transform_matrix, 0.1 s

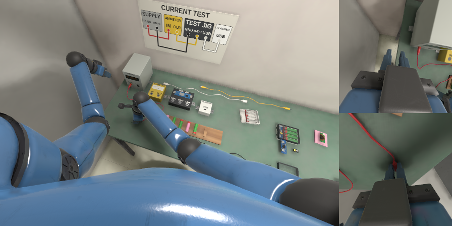R 428 246 18, -7 29 -95, -97 -23 0, 11. L 648 450 143, 47 -10 -88, -20 -98 0, 24. Base. Camera 94 8 783, 47 6 -88, 12 -99 0
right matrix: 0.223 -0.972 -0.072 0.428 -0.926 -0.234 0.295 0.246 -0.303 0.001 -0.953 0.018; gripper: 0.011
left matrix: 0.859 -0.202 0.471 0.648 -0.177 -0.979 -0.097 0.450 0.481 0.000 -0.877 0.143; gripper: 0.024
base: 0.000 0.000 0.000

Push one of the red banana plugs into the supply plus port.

right matrix: 0.224 -0.972 -0.072 0.428 -0.927 -0.235 0.293 0.246 -0.302 0.001 -0.953 0.018; gripper: 0.024
